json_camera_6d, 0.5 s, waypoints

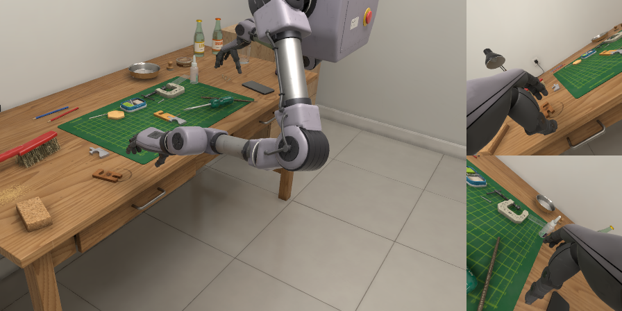R -21 -381 2007, -5 86 50, -83 -31 46, 96, tips 15 -12 123, 26 105 124, 5 106 125, -16 106 122, -40 102 103. L -243 -1 1344, -34 58 74, 70 68 -22, 53, tips 15 -12 124, 24 -81 126, 5 -81 125, -14 -81 122, -36 -85 109. Base. Camera 1555, 5 -86 -50
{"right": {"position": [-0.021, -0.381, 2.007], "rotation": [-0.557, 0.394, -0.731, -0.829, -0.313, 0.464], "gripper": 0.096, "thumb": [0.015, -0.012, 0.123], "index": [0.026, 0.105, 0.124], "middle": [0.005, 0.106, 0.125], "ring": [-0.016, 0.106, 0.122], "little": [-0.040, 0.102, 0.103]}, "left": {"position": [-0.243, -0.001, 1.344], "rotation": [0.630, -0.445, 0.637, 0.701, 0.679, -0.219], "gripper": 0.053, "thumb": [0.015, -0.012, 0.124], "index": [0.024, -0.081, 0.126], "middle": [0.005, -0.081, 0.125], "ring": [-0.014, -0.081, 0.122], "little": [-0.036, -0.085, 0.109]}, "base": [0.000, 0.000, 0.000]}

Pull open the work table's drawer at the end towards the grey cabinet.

{"right": {"position": [-0.021, -0.381, 2.007], "rotation": [-0.557, 0.394, -0.731, -0.829, -0.311, 0.465], "gripper": 0.096, "thumb": [0.015, -0.012, 0.123], "index": [0.026, 0.105, 0.124], "middle": [0.005, 0.106, 0.125], "ring": [-0.016, 0.106, 0.122], "little": [-0.040, 0.102, 0.103]}, "left": {"position": [-0.224, 0.037, 1.384], "rotation": [0.612, -0.419, 0.671, 0.537, 0.843, 0.036], "gripper": 0.033, "thumb": [0.015, -0.021, 0.124], "index": [0.022, -0.070, 0.126], "middle": [0.005, -0.070, 0.125], "ring": [-0.013, -0.070, 0.122], "little": [-0.033, -0.071, 0.109]}, "base": [0.000, 0.000, 0.000]}
